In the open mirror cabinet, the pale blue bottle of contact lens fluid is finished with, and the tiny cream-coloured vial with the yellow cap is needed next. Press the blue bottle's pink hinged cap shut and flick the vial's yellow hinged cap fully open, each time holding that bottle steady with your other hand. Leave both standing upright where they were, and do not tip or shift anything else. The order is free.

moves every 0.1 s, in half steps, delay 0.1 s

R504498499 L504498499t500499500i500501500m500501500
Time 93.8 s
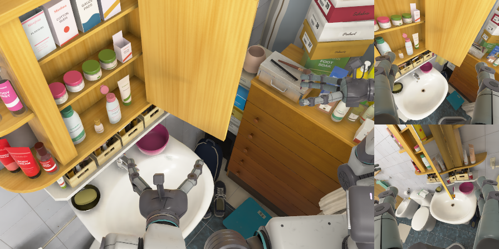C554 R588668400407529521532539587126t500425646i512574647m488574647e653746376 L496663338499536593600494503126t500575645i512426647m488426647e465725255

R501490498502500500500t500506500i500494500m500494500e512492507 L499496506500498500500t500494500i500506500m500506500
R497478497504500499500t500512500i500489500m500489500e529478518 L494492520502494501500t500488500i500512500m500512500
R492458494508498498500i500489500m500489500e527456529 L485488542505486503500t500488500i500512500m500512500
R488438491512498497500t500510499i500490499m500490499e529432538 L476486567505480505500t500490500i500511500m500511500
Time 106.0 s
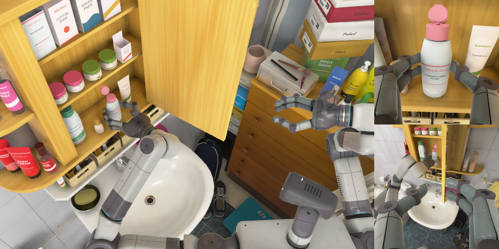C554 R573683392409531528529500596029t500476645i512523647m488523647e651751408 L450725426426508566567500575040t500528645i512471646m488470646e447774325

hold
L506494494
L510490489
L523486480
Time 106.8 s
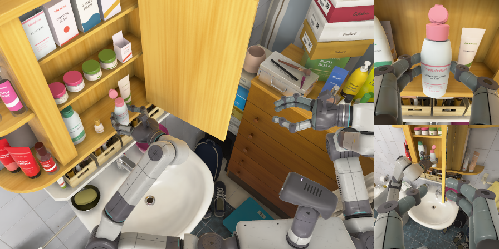C554 R573683392409531528529500596029t500476645i512523647m488523647e651751408 L461722417429508570570500572040t500528645i512471646m488470646e447774328

L590476456500526500500
L592476460500528500500
L593476461500530500500
L593474461500532500500e506494550
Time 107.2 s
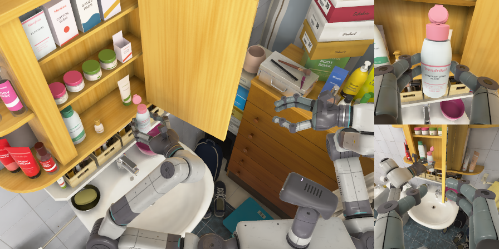C554 R573683392409531528529500596029t500476645i512523647m488523647e651751408 L481718409444508583583500556040t500528645i512471646m488470646e448774335

L597474459500532500500e506480543
L594474459500532500500e508466530
Re501504502 L594472459500532500500e509460520
L595474460500532500500e513456518
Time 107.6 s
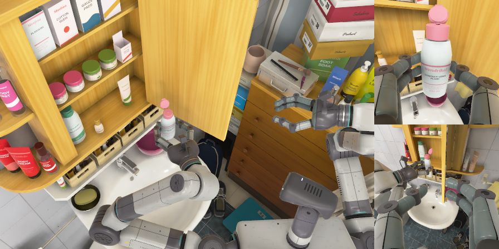C554 R573683392409531528529500596029t500476645i512523647m488523647e651751408 L501713400465508593594500535040t500528645i512471646m488470646e450768342

L596474462500532500500e512452512
L593476461500532500500e514452508
L595474460500532500500e515450510
L595476465500532500500e517452509
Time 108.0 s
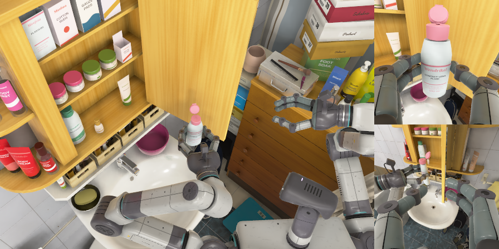C554 R573683392409531528529500596029t500476645i512523647m488523647e651751408 L521708391488508599599500512040t500528645i512471646m488470646e453756345

L597480468500532500500e519456517
L597484480500532500500e523464531
L599488491500534500500e529470541
L595492500500532500500e529478546
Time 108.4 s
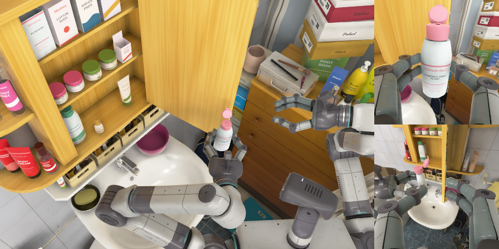C554 R573683392409531528529500596029t500476645i512523647m488523647e651751408 L543705387511508599599501488040t500528645i512471646m488470646e459747351

L587494502500528500500e524484544
L566496501500522500500
L543496498500516500500
L522496498
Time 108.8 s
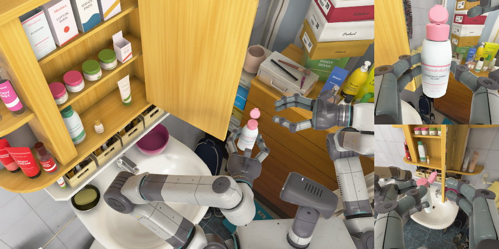C554 R573683392409531528529500596029t500476645i512523647m488523647e651751408 L557705387528509596596501472040t500528645i512471646m488470646e464743358

L508496498
hold
hold
R487500501
R470502504503500501500 L503498498
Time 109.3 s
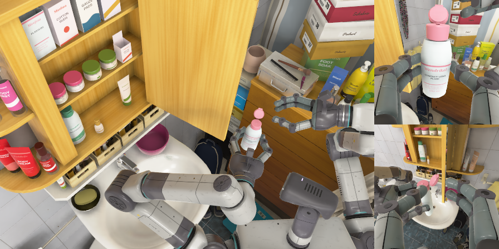C554 R572683392409531528529500596029t500476645i512523647m488523647e651751408 L558705387529509595596500471040t500528645i512471646m488470646e464743359

R457504506
R455504506 Lt500476492i500521494m500521494
R465502495
R478498483
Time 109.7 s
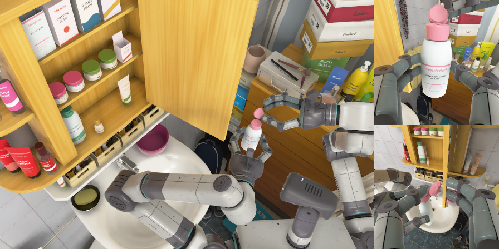C554 R563684394409531528529499596029t500476645i512523647m488523647e647751408 L558705387528509595596500471040t500528645i512471646m488470646e464743359

R490490478
R495484480
R497482479
R497480476
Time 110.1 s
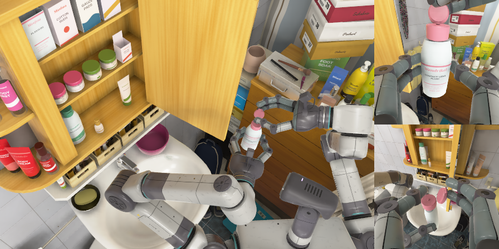C554 R560682391409531528529499596030t500476645i512523647m488523647e645748406 L558705387529509595596500471040t500528645i512471646m488470646e464743359

R495484473
R496490470
R496496470
R496502474
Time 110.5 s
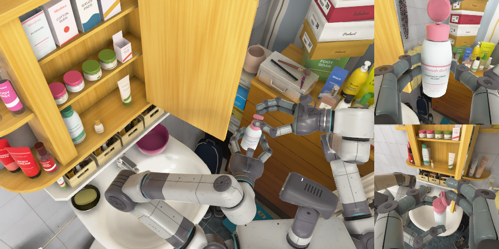C554 R558680385409531528529499596030t500476645i512523647m488523647e643744404 L558705387529509595596500471040t500528645i512471646m488470646e464743359

R498508480
R500510484
R503508489500498500500
R503506494
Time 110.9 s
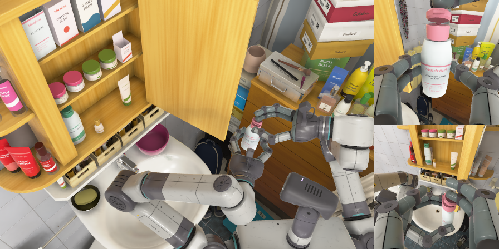C554 R557682381409531528529499596030t500476645i512523647m488523647e642745404 L558705387529509595596500471040t500528645i512471646m488470646e464743359

R502502496
R502496496
R506486499
R514476504
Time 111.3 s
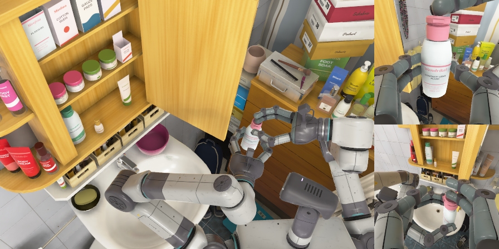C554 R557682381409531527528499596030t500476645i512523647m488523647e642745404 L558705387529509595596500471040t500528645i512471646m488470646e464743359

R533480513
R553486522
R557492527
R550494522
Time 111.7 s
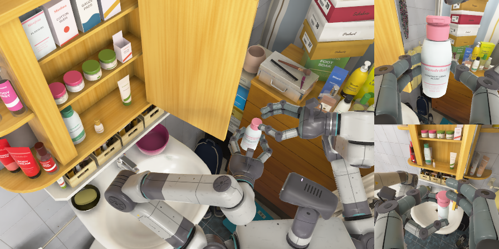C554 R564679385409531527529499596030t500476645i512523647m488523647e647745405 L558705387529509595596500471040t500528645i512471646m488470646e464743359

R528496509
R510496501
hold
hold
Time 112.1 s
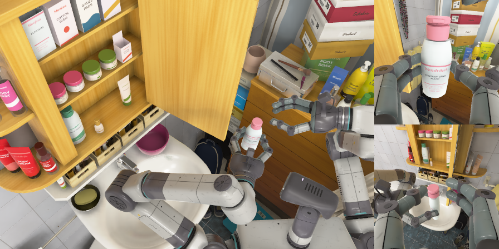C554 R569679387409531527528499596030t500476645i512523647m488523647e648746406 L558705387529509595596500471040t500528645i512471646m488470646e464743359

hold
hold
R505496497
R504496495
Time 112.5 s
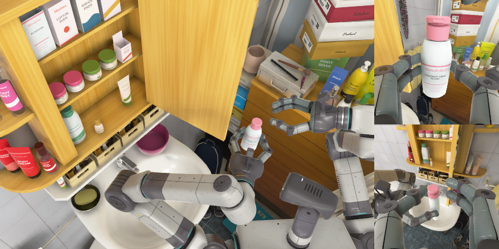C554 R569679387409531527528499596030t500476645i512523647m488523647e648746406 L558705387529509595596500471040t500528645i512471646m488470646e464743359

hold
hold
hold
L488496495500496500500
L471496494500490500500
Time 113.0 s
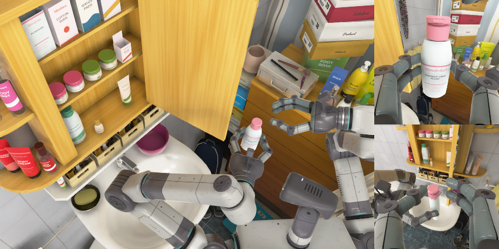C554 R569679387409531527529499596030t500476645i512523647m488523647e648746406 L558705387528509596596500472040t500528645i512471646m488470646e464744358

R502500496 L444498491500482500500
R503506494 L423498492500474500500
R507522491 L409500495500468500500
R511536491500502500500 L406502502500468500500
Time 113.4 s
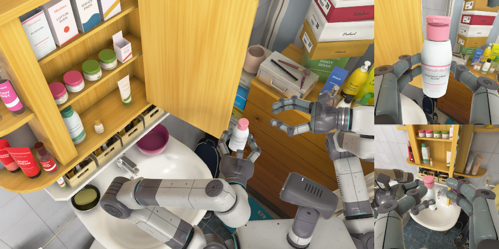C554 R569680387409531527528499596030t500476645i512523647m488523647e649748407 L543705386513509599599500486040t500528645i512471646m488470646e458748350

R512538493498502501500 L407508515500468500500
R509530492e519526512 L411514527500468500500
R506516494e517510506 L411518534500466500500
Re511504503 L414518535500466500500
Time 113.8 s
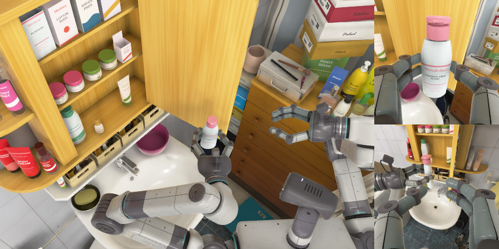C554 R571688386409530528529500596030t500476645i512523647m488523647e652752409 L522708392490509599599500510040t500528645i512471646m488470646e452757341

L414518535500468500500
L412520536500468500500
L413520537500468500500
L411518538501466502500
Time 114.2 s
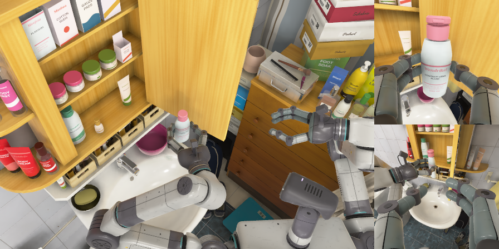C554 R571688385409531528529500596030t500476645i512523647m488523647e652752409 L502713400466509594594499534040t500528645i512471646m488470646e448765332

L413518537501466502500
L411520538500468500500
L411518538500468500500
L409518539500468500500
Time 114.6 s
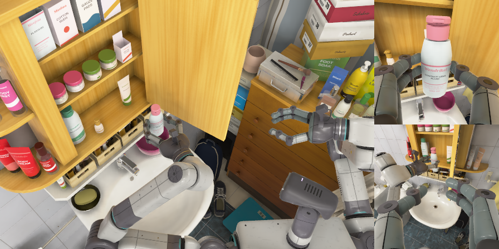C554 R571688386409531528529500596030t500476645i512523647m488523647e652752409 L481718409445509583583500556040t500528645i512471646m488470646e447769327

L414518539500470500500
L417516540500472500500
L427512541501480502500
L437508542501488502500
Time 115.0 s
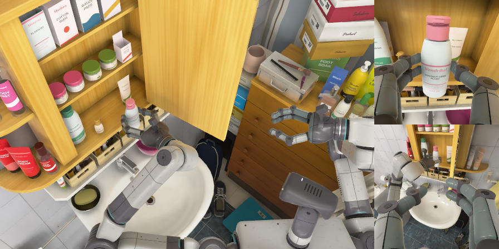C554 R571688386409531528529500596030t500476645i512523647m488523647e652752409 L462722419428509569569500572040t500528645i512471646m488470646e447771327

L450504537
L464502530
L481504518
L489504509
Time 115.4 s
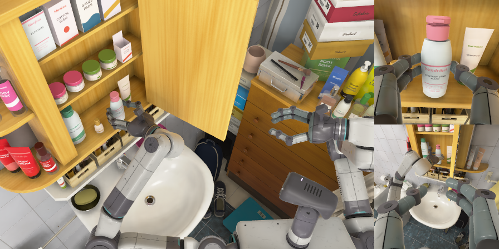C554 R571688385409531528529500596030t500476645i512523647m488523647e652752409 L452724427426509566567500574040t500528645i512471646m488470646e447772326

L498502501
L502500499
hold
hold
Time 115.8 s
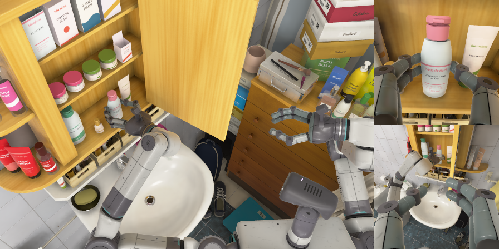C554 R571688385409531528529500596030t500476645i512523647m488523647e652752409 L450725428426509567567500574040t500528645i512471646m488470646e447772326

hold
hold
R501498497
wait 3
Lt500488497i500511497m500511497
Lt500501500i500501500m500501500
Li500499500m500499500
Lt500501500i500498500m500498500
L503498498t500501500i500498500m500498500
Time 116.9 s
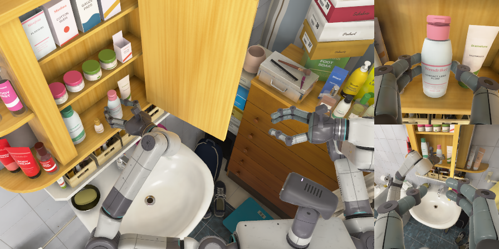C554 R570688385409531528529500596030t500476645i512523647m488523647e652752409 L450725428426509567567500574044t500530645i512469646m488469646e447772326

Lt500502500i500497500m500497500
Lt500507500i500495500m500495500
Lt500506500
Li500498500m500498500
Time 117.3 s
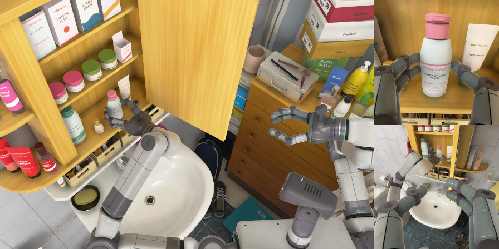C554 R570688385409531528529500596030t500476645i512523647m488523647e652752409 L451726428426509567567500574051t500534645i512466646m488465646e447772326

hold
L506496494
L512496488
L524494477
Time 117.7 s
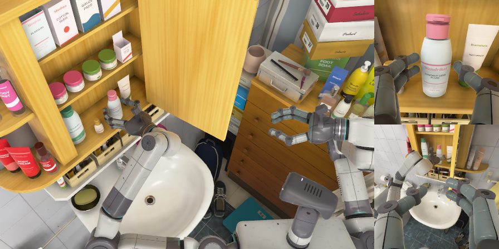C554 R570688385409531528529500596030t500476645i512523647m488523647e652752409 L451726427426509567567500574055t500536645i512465646m488464646e447772325

L535492465
L536492458499506503500t500494500i500505500m500505500
L524494454497512506500t500489500i500511500m500511500
L504494451493518509500t500488500i500512500m500512500
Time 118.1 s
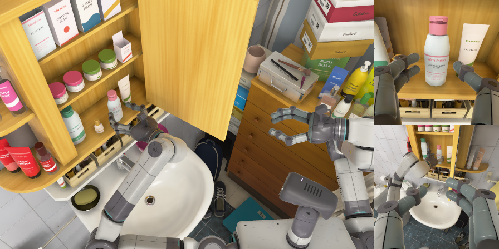C554 R571688386409531528529500596030t500476645i512523647m488523647e652752409 L457725420428508569569502572051t500534645i512466646m488466646e447773320

L487498454491524512500t500489500i500511500m500512500e508528414
L477498453490528515500t500496499i500502499m500502499
L475500454490528515500t500489497i500508498m500508498
L475500454490530515500t500498500i500502500m500503500
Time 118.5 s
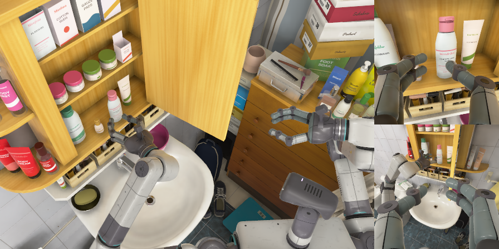C554 R570688385409531528529500596030t500476645i512523647m488523647e652752409 L454725411440506580580513559029t500523645i512477646m488477646e450780299

L475498454490530515500t500493498i500506499m500506499
L475496454490530515500t500503501i500499501m500499501
L475498454490530515500t500503501i500499501m500499501
L475498457492530514500e526536461
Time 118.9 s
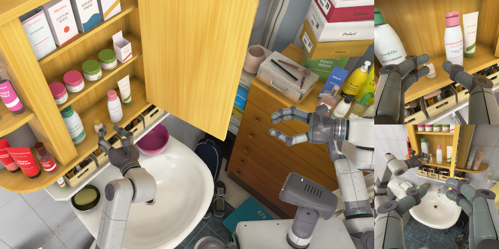C554 R571688385409531528529500596030t500476645i512523647m488523647e652752409 L448726402458507590588526539021t500519644i512481646m488481646e456788283

L475498457492528514500e519534477
L480498466493522511500e509528492
L488496475496516509500e505518497
L496498486e503508498
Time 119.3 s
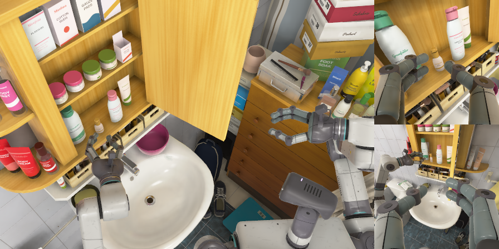C554 R570688385409531528529500596030t500476645i512523647m488523647e652752409 L443726394474508596591536521025t500522645i512479647m488479647e459794279

L500496493499504503500
hold
L503496498
hold
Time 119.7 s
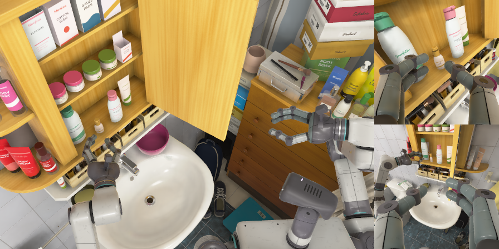C554 R570688386409531528529500596030t500476645i512523647m488523647e652752409 L443726393477509597591538518025t500522645i512479647m488479647e460795279

L501496502500498500500
L500498512
L496500528499496498500
L490502546499494498500
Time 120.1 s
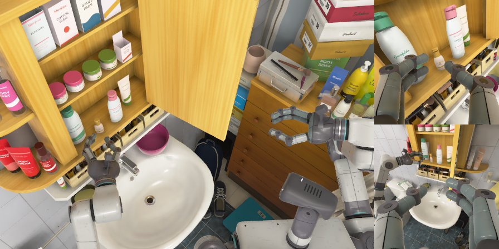C554 R570688385409531528529500596030t500476645i512523647m488523647e652752409 L442726396475509596591537520025t500522645i512479647m488479647e459793280

L487504556
L487504556
L488502551501498502500e482482532
L491500540e485486530
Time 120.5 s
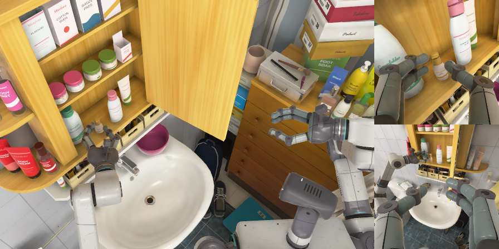C554 R570688386409531528529500596030t500476645i512523647m488523647e652752409 L439728409473510596590537521025t500522645i512479647m488479647e455788286

L495498526e489494520
L496498514
L500492504502500499500
hold
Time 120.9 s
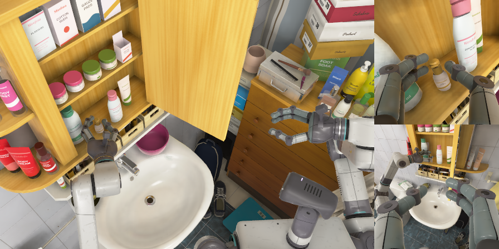C554 R570688385409531528529500596030t500476645i512523647m488523647e652752409 L437728413473509596590537522025t500522645i512479647m488479647e453787289

L502496499
hold
L503496498
hold
L503494498
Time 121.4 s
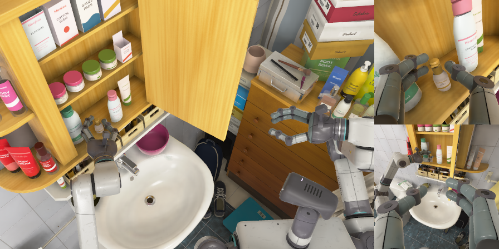C554 R570688385409531528529500596030t500476645i512523647m488523647e652752409 L437728413473509596590537522025t500522645i512479647m488479647e453787289

L504494500t500498500i500503500m500503500
Lt500496500i500505500m500505500
Lt500496500m500505500
Lt500496500i500505500m500505500
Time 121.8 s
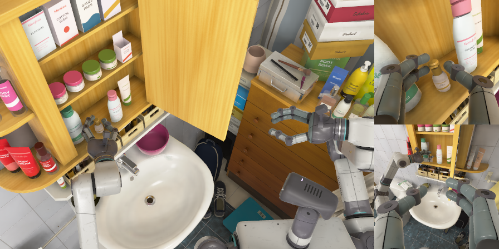C554 R570688385409531528529500596030t500476645i512523647m488523647e652752409 L437728414473509596590537522019t500519645i512483647m488483647e453787289

Lt500496500i500505500m500505500
Lt500496500i500505500m500505500
Lt500496500i500499500m500505500
Lt500499500i500502500m500501500
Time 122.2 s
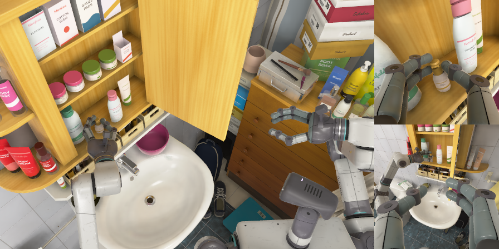C554 R570688385409531528529500596030t500476645i512523647m488523647e652752409 L437728413473509596590537522013t500516646i512485647m488487647e453787289

Lt500496498i500505498m500503498
Lt500493497i500509497m500506497
Li500507497
hold
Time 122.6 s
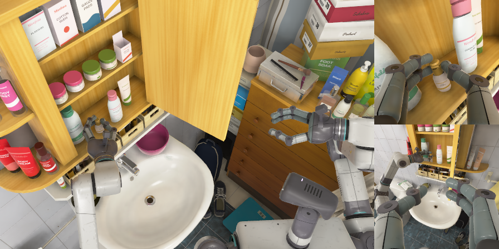C554 R570688385409531528529500596030t500476645i512523647m488523647e652752409 L437728413473509596590537522011t500515645i512486647m488487646e453787289

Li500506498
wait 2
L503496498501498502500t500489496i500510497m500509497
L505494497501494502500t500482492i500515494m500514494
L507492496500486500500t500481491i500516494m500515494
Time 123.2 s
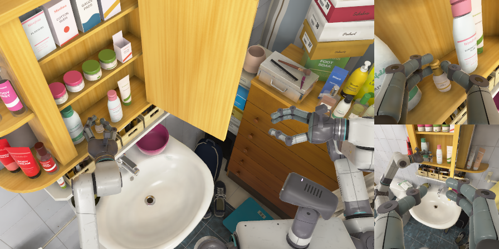C554 R570688385409531528529500596030t500476645i512523647m488523647e652752409 L438728413471508595590537524009t500514645i512488646m488488646e453787289

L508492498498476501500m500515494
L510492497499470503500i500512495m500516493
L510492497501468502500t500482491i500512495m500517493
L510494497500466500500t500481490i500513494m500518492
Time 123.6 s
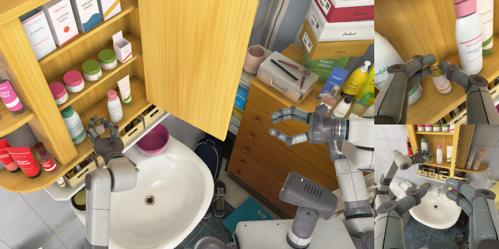C554 R571688385409531528529500596030t500476645i512523647m488523647e652752409 L438727413453509588583538541000t500503640i512496643m488496643e452783292

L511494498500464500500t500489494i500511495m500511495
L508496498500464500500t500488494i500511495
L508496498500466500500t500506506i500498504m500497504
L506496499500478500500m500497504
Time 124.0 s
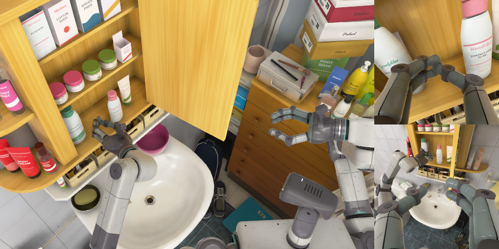C554 R570688385409531528529500596030t500476645i512523647m488523647e652752409 L439727413432509573570538561000t500503641i512497644m488497644e449778301

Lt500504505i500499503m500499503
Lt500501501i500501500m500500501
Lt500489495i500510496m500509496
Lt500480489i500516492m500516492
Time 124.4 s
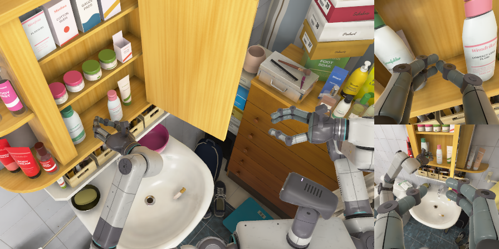C554 R570688385409531528529500596030t500476645i512523647m488523647e652752409 L439727413429509570567538563000t500506645i512496646m488496646e449777303

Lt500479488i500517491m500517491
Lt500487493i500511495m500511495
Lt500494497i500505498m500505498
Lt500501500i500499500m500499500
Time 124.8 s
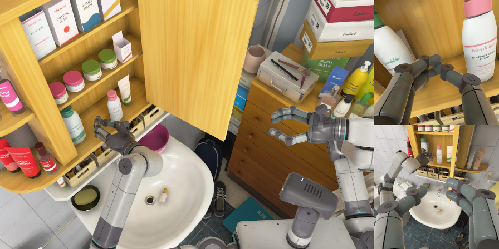C554 R570688385409531528529500596030t500476645i512523647m488523647e652752409 L439727413429509570568538563000t500503644i512498646m488498645e449777303

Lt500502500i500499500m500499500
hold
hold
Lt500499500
